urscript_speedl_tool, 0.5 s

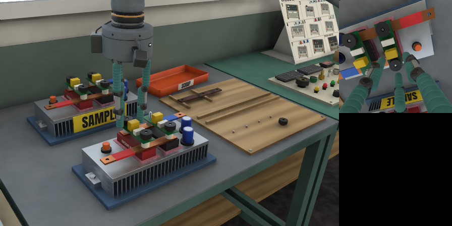R -72 369 705, 0 100 -1, -44 -1 -90, 41. Camera 494, 3 45 89, 100 -6 0

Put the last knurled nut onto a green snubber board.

speedl(in_tool([0.029, -0.039, -0.061, 0.00, 0.00, 0.00]), a=5)
rq_move(174)
